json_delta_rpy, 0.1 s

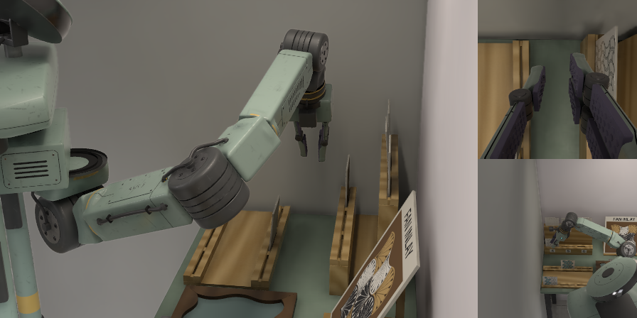R 693 99 185, 17 39 -90, 94 -35 2, 24. Base. Camera 307 -1325 733, 15 92 -36, 98 -17 -3

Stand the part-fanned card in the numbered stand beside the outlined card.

{"arm": {"position": {"x": -21.0, "y": 10.1, "z": -6.4}, "rotation": {"roll": 0.2, "pitch": 0.6, "yaw": -0.1}}}
